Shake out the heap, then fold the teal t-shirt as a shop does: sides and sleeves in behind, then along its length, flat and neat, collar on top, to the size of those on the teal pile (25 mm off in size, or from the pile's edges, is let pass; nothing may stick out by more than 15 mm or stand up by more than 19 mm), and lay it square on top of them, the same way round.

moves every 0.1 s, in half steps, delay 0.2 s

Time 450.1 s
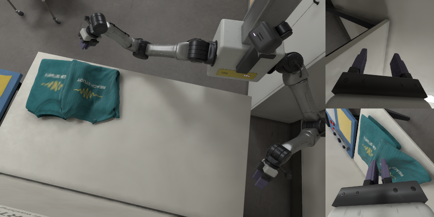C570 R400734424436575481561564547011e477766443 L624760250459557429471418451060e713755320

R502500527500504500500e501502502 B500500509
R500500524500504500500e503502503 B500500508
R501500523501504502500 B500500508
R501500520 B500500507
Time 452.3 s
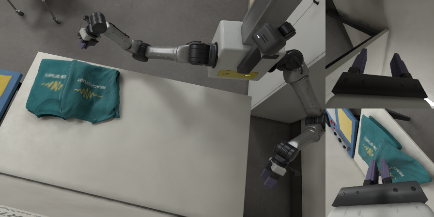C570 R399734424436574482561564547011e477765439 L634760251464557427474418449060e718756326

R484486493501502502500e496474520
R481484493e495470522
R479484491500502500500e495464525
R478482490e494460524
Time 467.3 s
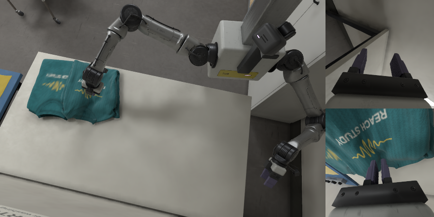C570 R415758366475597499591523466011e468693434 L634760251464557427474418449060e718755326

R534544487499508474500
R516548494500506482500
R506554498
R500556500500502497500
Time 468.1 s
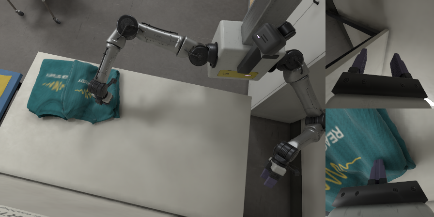C570 R427777361500600500591500459000e464701427 L634760251464557427474418449060e718755326

hold
hold
hold
R500502500
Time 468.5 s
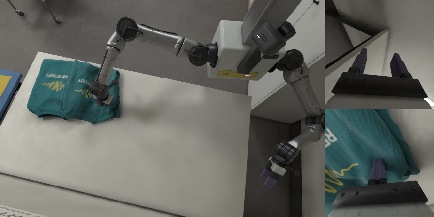C570 R427782361500600500591500459000e463703426 L634760251464557427474418449060e718755326

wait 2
R501502502
R503504500
R506502498
R510502497
R512502495
R512502495
R513502494
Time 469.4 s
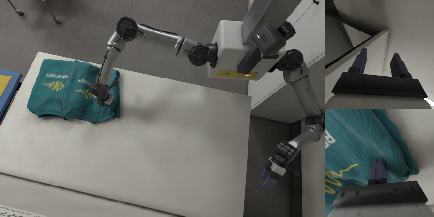C570 R429782360500600500591500459000e463702426 L634760251464557427474418449060e718755326

R515500493
R515500493
R515502493
R516502491
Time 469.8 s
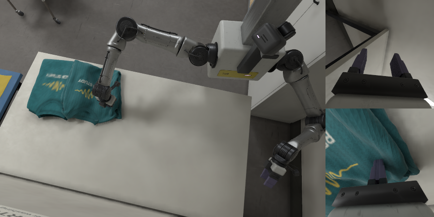C570 R431782359500600500591500459000e463702426 L634760251464557427474418449060e718755326

R518502490
R518500490
R521502490
R521502490
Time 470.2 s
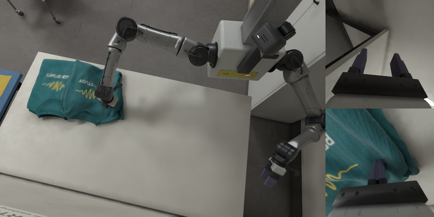C570 R435782357500600500591500459000e463702426 L634760251464557427474418449060e718755326

R522502489
R522500489
R524500488
R526502488
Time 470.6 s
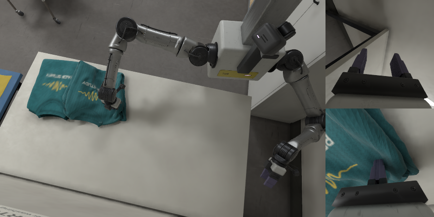C570 R439782355500600500591500459000e463702426 L634760251464557427474418449060e718755326

R526502488
R526502488
R527502485
R528502484
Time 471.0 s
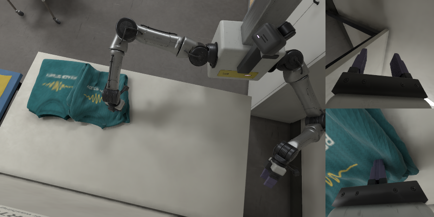C570 R444782353500600500591500459000e463702425 L634760251464557427474418449060e718755326

R531500484
R531500484
R533502483
R535502483
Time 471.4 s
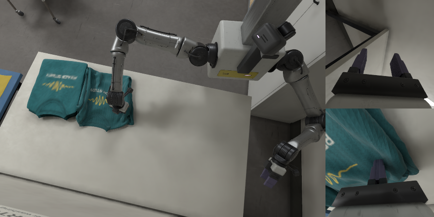C570 R450782349500600500591500459000e463703424 L634760251464557427474418449060e718755326

R535502483
R537500482
R536500480
R533502483
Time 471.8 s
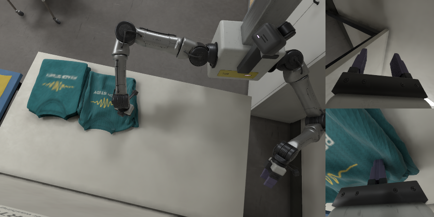C570 R457782346500600500591500459000e462705422 L634760251464557427474418449060e718755326

R530502485
R522502489
R513502494
R506500498
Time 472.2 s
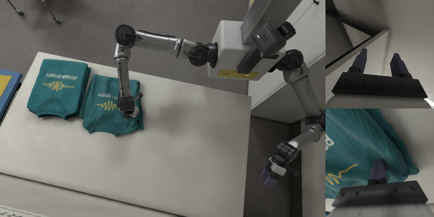C570 R464782342500600500591500459000e461707419 L634760251464557427474418449060e718755326

hold
hold
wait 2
R509502492
R520502486
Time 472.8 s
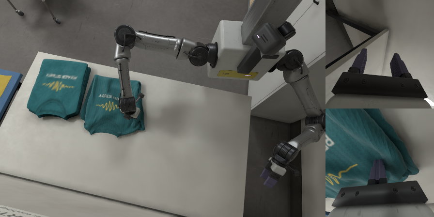C570 R465782342500600500591500459000e461708418 L634760251464557427474418449060e718755326

R536502474
R548502467
R554502462500502500500
R554500462
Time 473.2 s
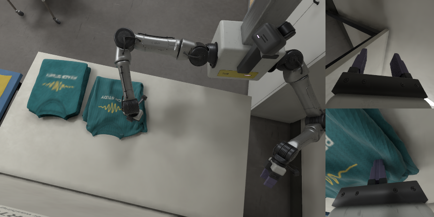C570 R470782338500600500591500459000e460711416 L634760251464557427474418449060e718755326

R553500463
R553502463
R553502460
R553502460500502500500
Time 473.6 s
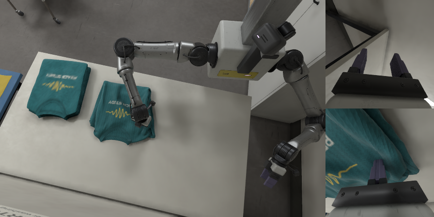C570 R481782330500600500591500458000e459719408 L634760251464557427474418449060e718755326

R554500462
R553500463
R553502463499502498500e511538448
R553502463e514536446
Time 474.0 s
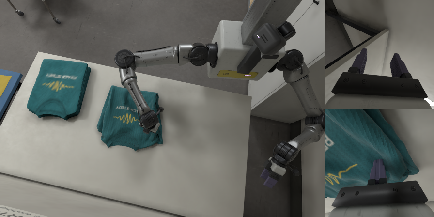C570 R491782323500600500590500457000e460730398 L634760251464557427474418449060e718755326

R554500462e517538443
R554502462e520534441
R553502463500502500500e523532441
R553502463
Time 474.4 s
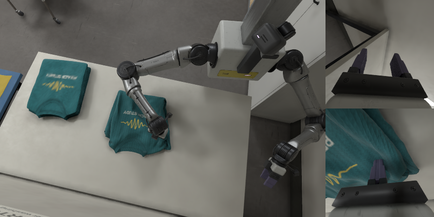C570 R504782314500600500590500456000e463738386 L634760251464557427474418449060e718755326

R553500463
R553500463
R553502463500502500500
R553502460
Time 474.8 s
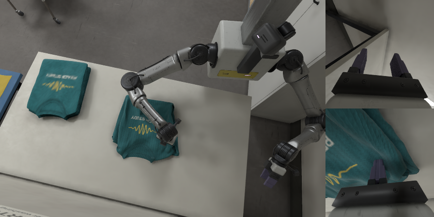C570 R514782307500600500589500455000e468745374 L634760251464557427474418449060e718755326

R553500460
R553500463
R553500463500502500500
R553502463
